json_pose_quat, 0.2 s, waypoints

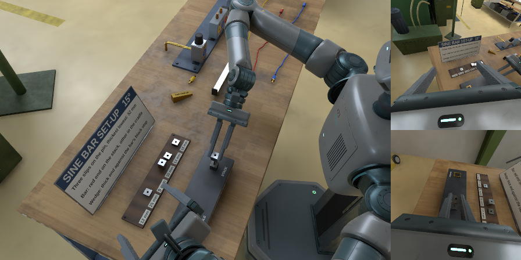R 493 38 984, 26 73 -63, 94 -34 0, 24. L 640 329 1203, 53 -60 -60, -59 -77 24, 128. Base. Camera 519 554 1834, 5 -58 -81, -100 -8 0
{"right": {"position": [0.493, 0.038, 0.984], "rotation": [0.246, -0.739, -0.520, -0.351], "gripper": 0.024}, "left": {"position": [0.640, 0.329, 1.203], "rotation": [0.242, 0.863, -0.238, 0.374], "gripper": 0.128}, "base": [0.000, 0.000, 0.000]}

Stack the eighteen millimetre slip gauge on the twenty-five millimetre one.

{"right": {"position": [0.493, 0.039, 0.977], "rotation": [0.250, -0.736, -0.522, -0.352], "gripper": 0.000}, "left": {"position": [0.641, 0.328, 1.203], "rotation": [0.241, 0.863, -0.238, 0.375]}}
